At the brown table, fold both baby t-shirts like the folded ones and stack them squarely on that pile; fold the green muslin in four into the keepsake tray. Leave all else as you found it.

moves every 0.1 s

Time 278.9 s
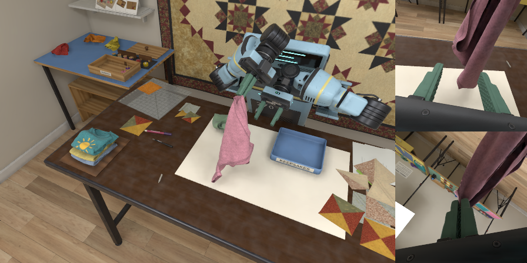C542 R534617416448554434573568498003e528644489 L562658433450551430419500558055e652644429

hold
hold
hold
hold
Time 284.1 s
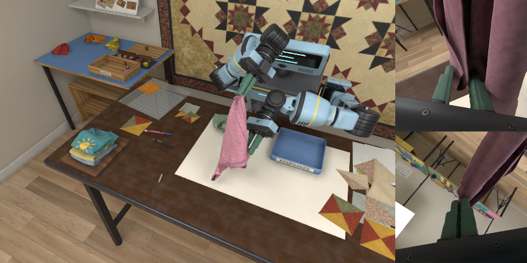C542 R534617416448554434573568498003e528644489 L545670404450551430444542571024e646652427

hold
L500500500500500500490
hold
hold
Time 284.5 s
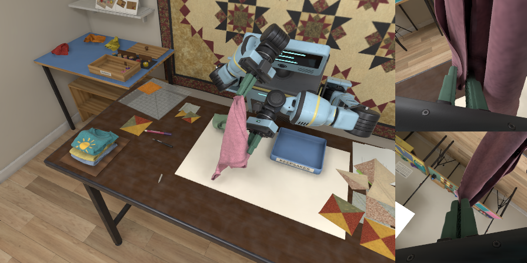C542 R534617416448554434573568498003e528644489 L545670404450551430444542571014e646652427

hold
L500500500500500500493
L500500500500500500493
L500500500500500500495
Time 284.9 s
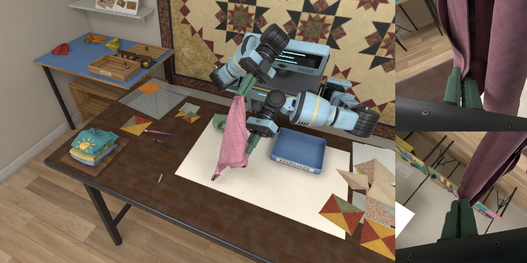C542 R534617416448554434573568498003e528644489 L545670404450551430444542571004e646652427

hold
hold
hold
hold
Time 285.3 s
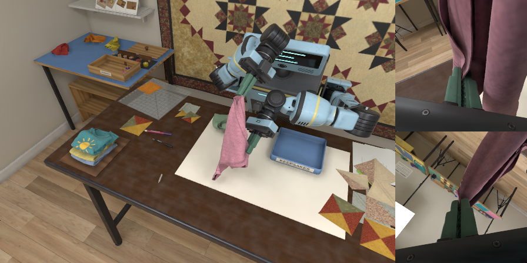C542 R534617416448554434573568498003e528644489 L545670404450551430444542571003e646652427

hold
hold
hold
hold
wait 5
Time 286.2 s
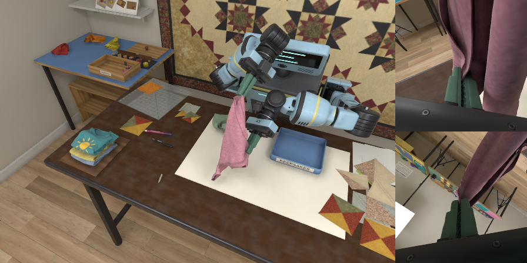C542 R534617416448554434573568498003e528644489 L545670404450551430444542571003e646652427

hold
hold
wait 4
R500500500501499500500
R498500501503495504500 L502499499499501499500
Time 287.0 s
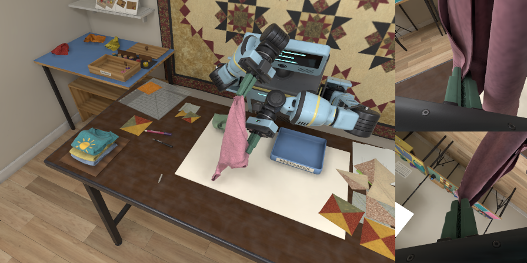C542 R534617416448555434572569501003e528644489 L545670404450551430444543571003e646652427

R497500502506491508500e488495507 L503497498499502498500
R495501502507489509500e484492510 L503496498499502498500
R495500502507489509500e485493510 L504495498499502499500
R495501502507489509500e488496507 L504495498499502499500
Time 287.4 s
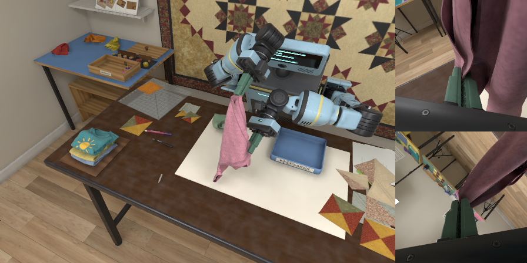C542 R532617416451554432560578519003e522642493 L546668403449551430447545572003e648651427

R496501502508488510500 L504495497499502498500
R495501502507488510500 L503495498499502498500
R494501502507489509500 L502495499499502498500
R494502502507489510500e489498507 L502495499498502498500
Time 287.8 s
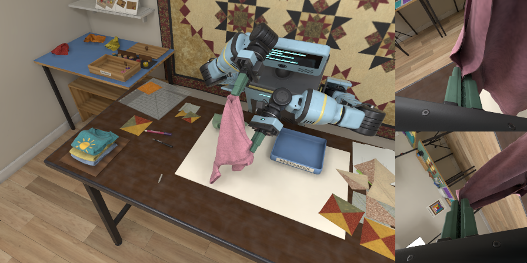C542 R529618417455555429543582537003e517642495 L548666403449551431451548573003e650650427

R495501502507489510500e488495510 L503495498498502498500
R495501502507489510500e489496509 L503495498499502498500
R495501502507489511500 L502494499499503498500
R494502501506489511500 L501495499499503498500
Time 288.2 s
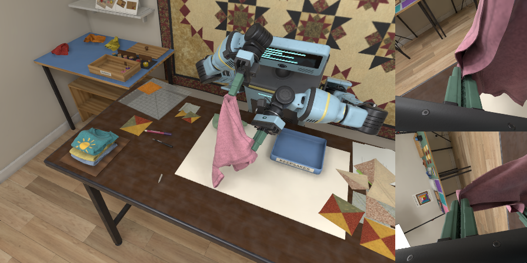C542 R527618418458555428521584551003e512640499 L549664402448552432455551573003e652649427

R494502501506488511500 L501495498498502498500
R493503502507488511500 L501494499498502497500
R493502502507489511500 L501494499499502497500
R493502502506489511500 L501494499499503498500
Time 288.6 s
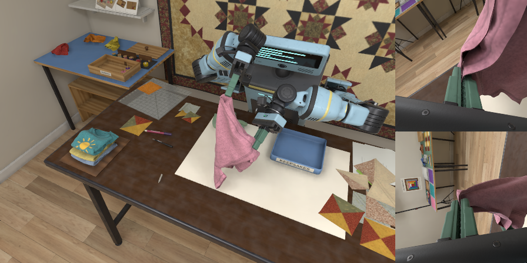C542 R524619419461555426497580561003e508641501 L549661401448552433460554574003e652648427

R494502502506489512500 L500494499498503498500
R493502501506489512500 L500494500498503497500
R493502501507489512500 L499494500498503497500
R492503502507489512500 L499493499498502498500
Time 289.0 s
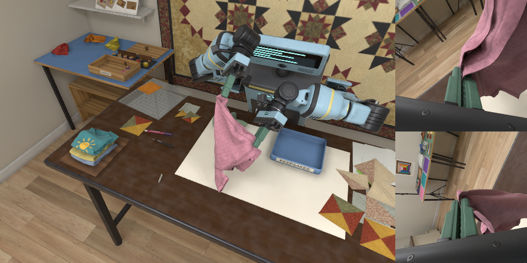C542 R521621419464555425471570565003e504642503 L549658401447552434465558574003e652647428

R493503501506488512500 L499493499498503497500
R491503501506488512500 L499493500498503497500
R491503501506488513500 L499492499498503497500
R491504501506488513500 L499492498498503497500
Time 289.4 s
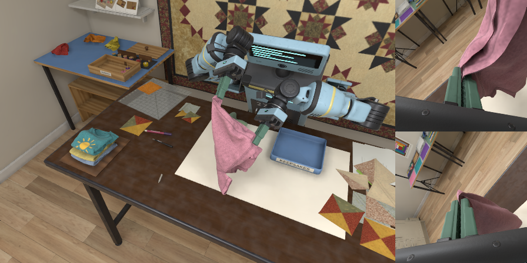C542 R517622420467555423447556563003e500643506 L549655401446553434471561573003e652645429

R490504501506489513500 L499492499498503497500
R490504500506489513500 L499492499498503497500
R491504500506488513500 L499492498498503497500
R491504500506488513500 L498492498498504497500
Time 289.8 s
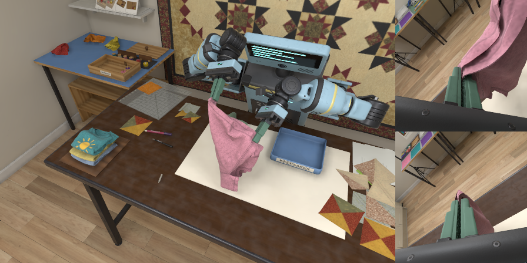C542 R513624420469555422426538556003e496644509 L548652400446554436477565573003e651644430

R490504500506489513500 L498492499498504497500
R490504500506489513500 L498492499498503497500
R490504500506488513500 L498492499498503497500
R490504500506488514500 L498493498497503497500
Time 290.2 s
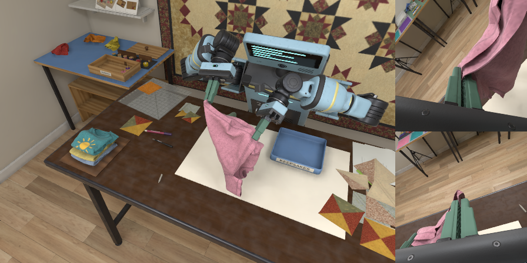C542 R509626420472556422412516544003e493645511 L547648399445554437484568572003e650642430

R491504500506488514500 L498493498497503497500
R491504500505488513500 L498493498498503496500
R492504500505489512500 L498493498498503497500
R495502500503494508500 L498496499499502498500
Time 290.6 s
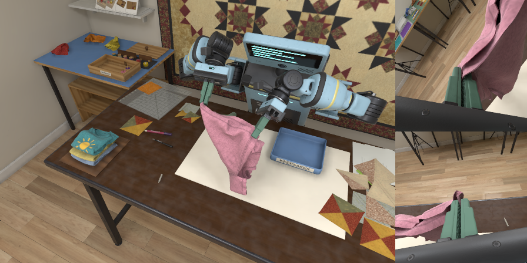C542 R505627419474556422404496529003e491646513 L546645398445555437490570570003e649641431

hold
hold
R500500500500500500500
R500500500
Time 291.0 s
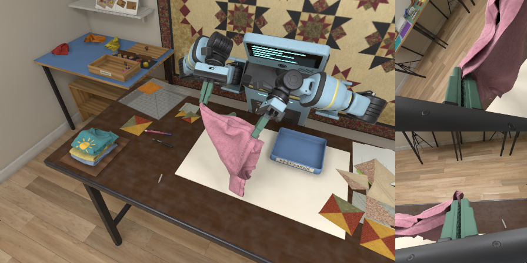C542 R505627419473556422404494529003e491646513 L546645399445555438491570570003e648641432

hold
R500500500500499501500
R497501500502495505500 L500498499499501499500
R494503500504491510500 L498495498498502498500
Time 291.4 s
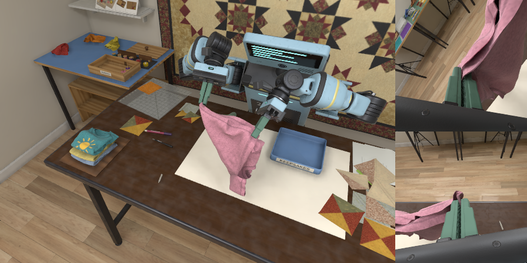C542 R504628419474556421403488523003e490646514 L546644398445555438492571570003e648641432

R492504500505489513500 L497494499497503497500
R492504500505488514500 L496494499497503496500
R493503500504488514500 L497494498498503497500
R493503500504488514500 L496494498498503497500
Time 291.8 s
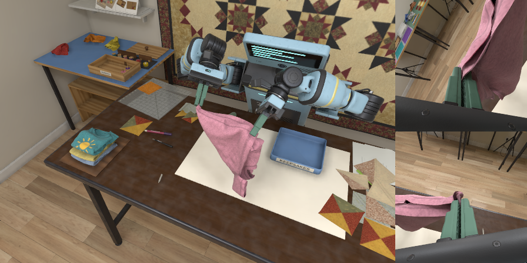C542 R501629419476556421406467505003e488648516 L545642397445556438499574568003e646639433

R493503499505488514500 L496494498498503497500
R492503499505489514500 L496495499498502497500
R492503500504489514500 L496495499498502497500
R493503500504488514500 L495494498497503497500
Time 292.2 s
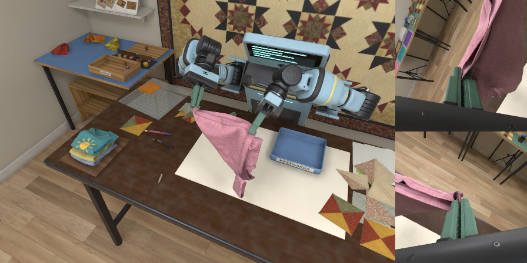C542 R498631419478556420416447486003e487648517 L543639397445557438505576565003e644638434

R493503499504488515500 L495494498497503497500
R494504499504488515500 L495495498498503497500
R494504499504488514500 L495495499498503497500
R493503500504489514500 L494495499498502497500
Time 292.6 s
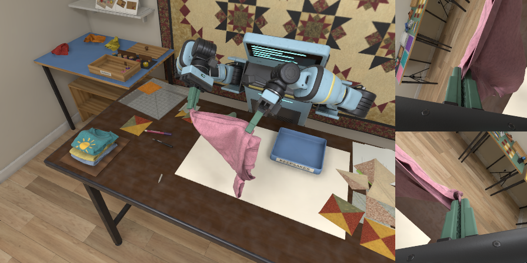C542 R495632418480556420434431469003e485649519 L541637396446557439512577562003e640637436

R493503500504489514500 L494495498498502497500
R494503499504488514500 L494495498497503497500
R494504498504488515500 L495495498497503497500
R494503499504489514500 L494496498498502497500
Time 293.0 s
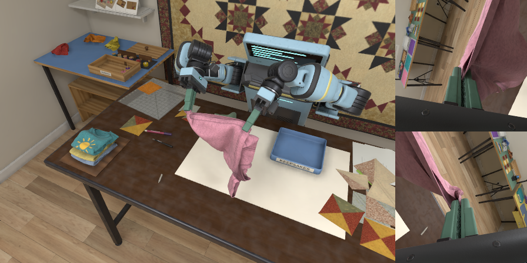C542 R492634418481556419458421455003e484650520 L538635395446558439518579559003e637636438

R495502500502493509500
hold
hold
hold
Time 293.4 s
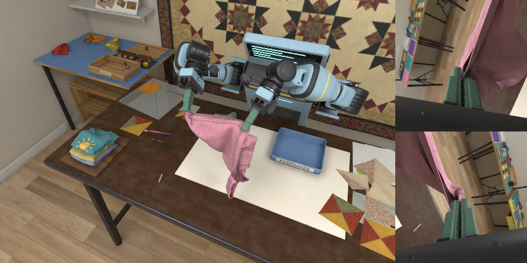C542 R491634418482556419464420453003e483651520 L537634395446558439519579559003e635636438

hold
hold
hold
hold
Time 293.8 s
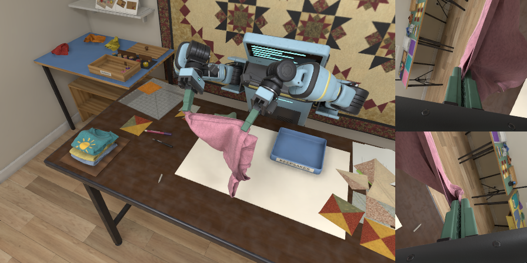C542 R491634418482556419464420453003e483651520 L537634395446558439518579559003e635636438

hold
hold
hold
hold
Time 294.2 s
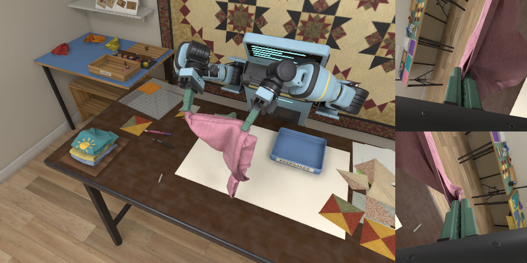C542 R491634418482556419464420453003e483651520 L537634395446558439518579559003e635636438

hold
hold
hold
hold
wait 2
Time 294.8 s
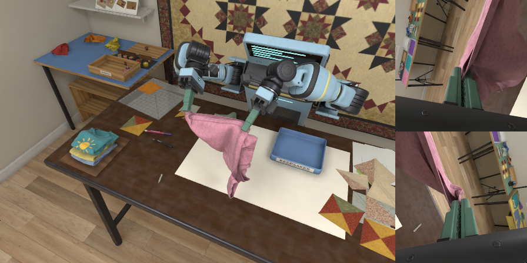C542 R491634418482556419464420453003e483651520 L537634395446558439518579559003e635636438

hold
hold
hold
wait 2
R501499500 L500500500500501500500
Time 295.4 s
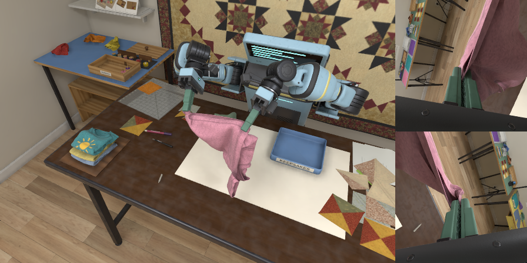C542 R491634418482556419464420453003e483651520 L537634395446558439518579559003e635636438

R503497501 L500503502502502502500
R505495501501500500500 L502507503504503505500
R508494502 L503510504506504506500
R509493502501500500500 L503511506508505507500
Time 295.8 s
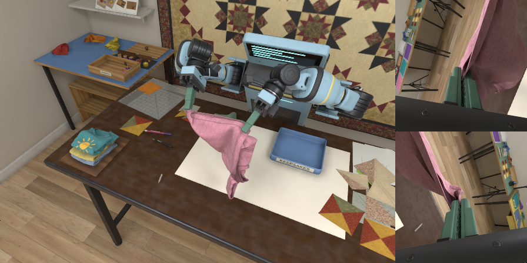C542 R493632418482557420464420452003e485649520 L538637396440558444516577562003e639639435

R510491503 L501513507509506507500
R511491503501500499500 L501514508510507507500e515513488
R512491503502499499500 L501515509511507507500
R513491503502499499500 L501515510512507507500
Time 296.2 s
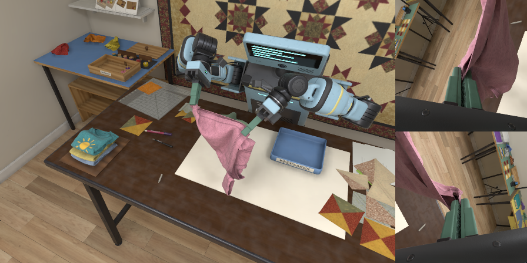C542 R498628420483558421464421450003e487646519 L538643399429557459514569571003e646645430

R514490503502500499500 L500516510512508506500
R514491503502500499500 L499517510513508506500
R514491504502500499500 L499517511514508505500
R515491504502500499500 L499517512514508504500
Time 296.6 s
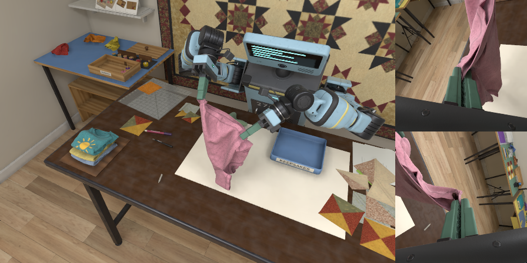C542 R504624422484561422462423448003e491642517 L538651404420556479517555582003e650654425

R515491504501499499500 L498516512514508504500
R515492504501499499500 L497516512515508503500
R515493504502499498500 L496516512516508501500
R514493503 L496515512515508501500
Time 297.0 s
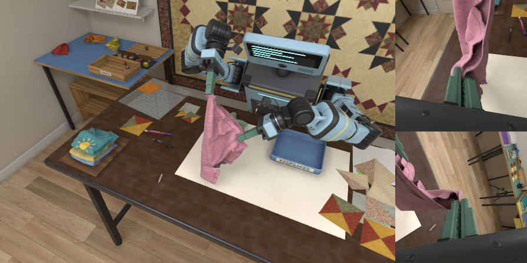C542 R511621423486563424461426445003e494639516 L536658409416555501525537590003e649663423

R513493503502500499500 L496513512514508501500
R513494503502500498500 L496512511513507500500
R511496503501499498500 L496511510512507500500
R509496503501499499500 L496509508510506500500
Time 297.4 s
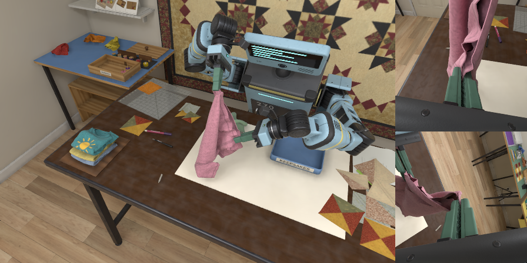C542 R516618425488565425460428444003e497636515 L534664414417551522535519592003e646670422

L498505504506503500500
R502499500 L500502502502501500511
L500500500500500500500
hold
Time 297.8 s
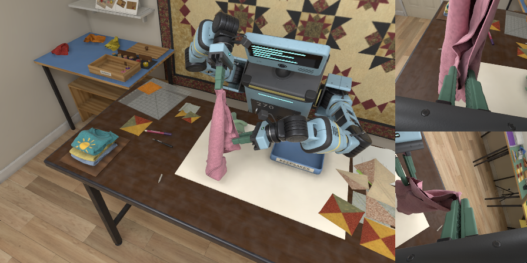C542 R518617425488566426460428443003e498635514 L534665415417550526538514592014e645672422

L500500500
L500500500500500500516
hold
hold
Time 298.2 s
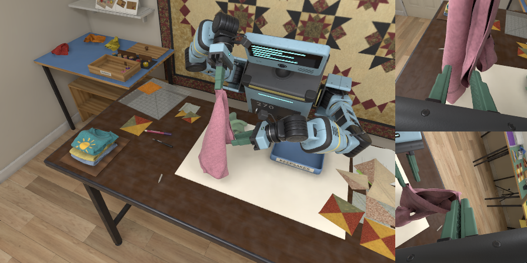C542 R518618425488566426460428443003e498635514 L534665415417550526538514592030e645672422

hold
hold
hold
hold
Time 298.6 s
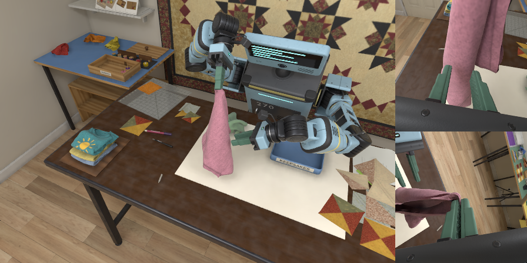C542 R518618425488566426460428443003e498635514 L534665415417550526538514592030e645672422

hold
hold
hold
hold
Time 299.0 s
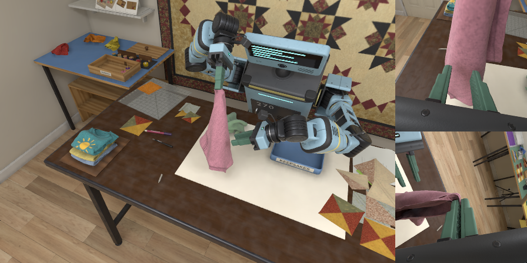C542 R518618425488566426460428443003e498635514 L534665415417550526538514592030e645672422

hold
hold
hold
hold
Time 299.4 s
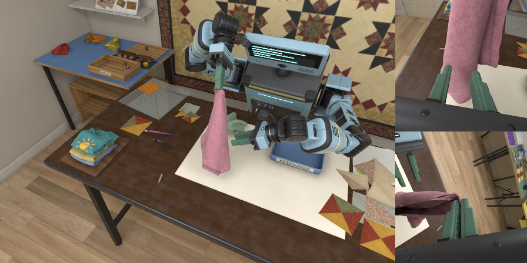C542 R518618425488566426460428443003e498635514 L534665415417550526538514592030e645672422

hold
hold
hold
hold
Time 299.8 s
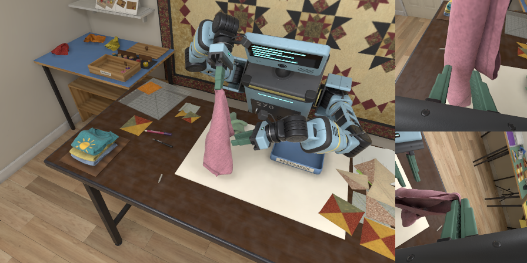C542 R518618425488566426460428443003e498635514 L534665415417550526538514592030e645672422

hold
hold
hold
hold
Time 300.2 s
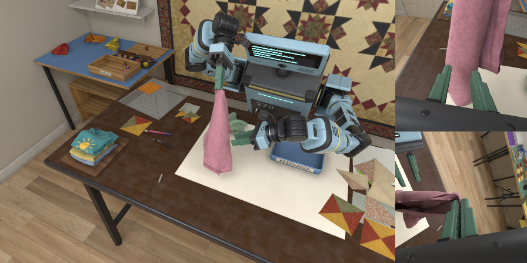C542 R518618425488566426460428443003e498635514 L534665415417550526538514592030e645672422

hold
hold
hold
hold
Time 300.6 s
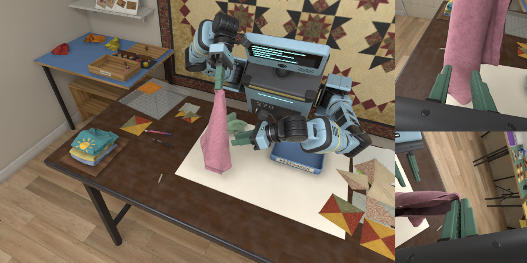C542 R518618425488566426460428443003e498635514 L534665415417550526538514592030e645672422

hold
hold
hold
hold
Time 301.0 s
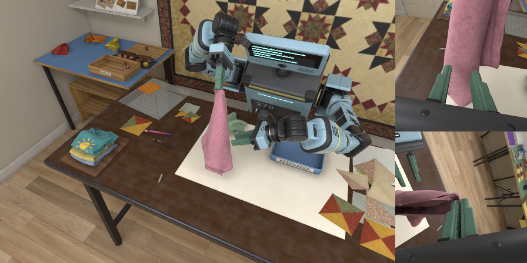C542 R518618425488566426460428443003e498635514 L534665415417550526538514592030e645672422

hold
hold
hold
hold
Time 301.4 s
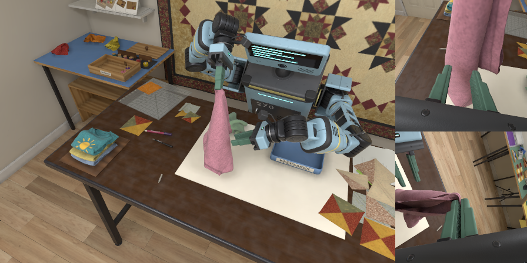C542 R518618425488566426460428443003e498635514 L534665415417550526538514592030e645672422

hold
hold
hold
hold
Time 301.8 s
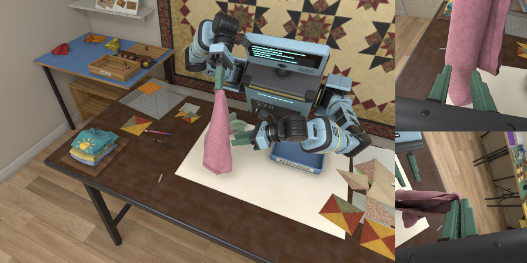C542 R518618425488566426460428443003e498635514 L534665415417550526538514592030e645672422

hold
hold
hold
hold
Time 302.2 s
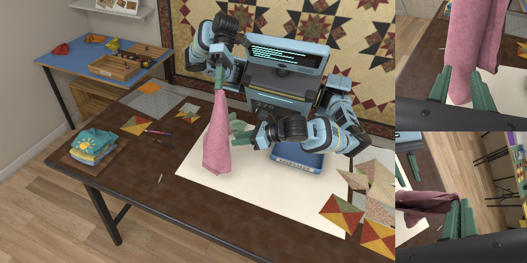C542 R518618425488566426460428443003e498635514 L534665415417550526538514592030e645672422

hold
hold
hold
hold
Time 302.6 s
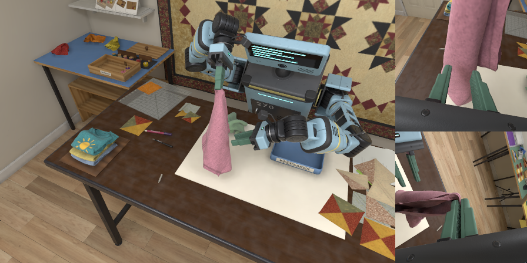C542 R518618425488566426460428443003e498635514 L534665415417550526538514592030e645672422

hold
hold
hold
hold
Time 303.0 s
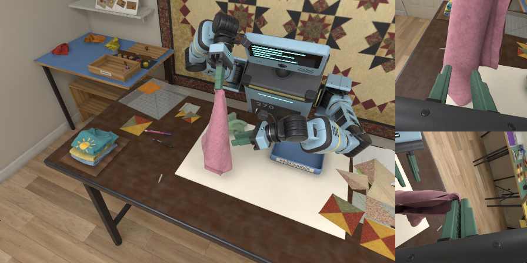C542 R518618425488566426460428443003e498635514 L534665415417550526538514592030e645672422

hold
hold
hold
hold
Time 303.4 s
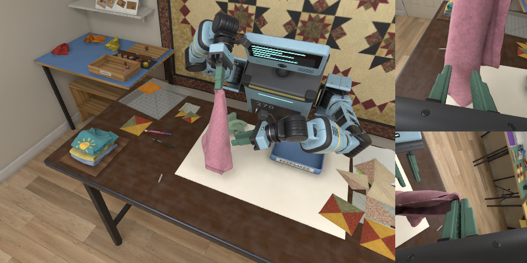C542 R518618425488566426460428443003e498635514 L534665415417550526538514592030e645672422

hold
hold
hold
hold
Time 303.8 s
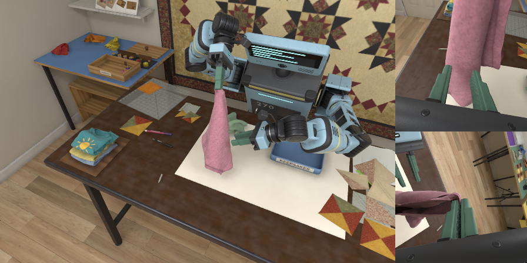C542 R518618425488566426460428443003e498635514 L534665415417550526538514592030e645672422

hold
hold
hold
hold
